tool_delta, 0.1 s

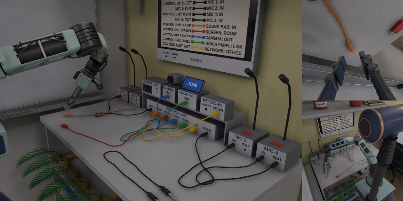R -396 423 1219, -56 83 2, -3 0 -100, 36. Base. Camera 1309, 0 32 95, 100 0 0

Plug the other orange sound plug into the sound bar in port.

R512498523496499496500 B500500500
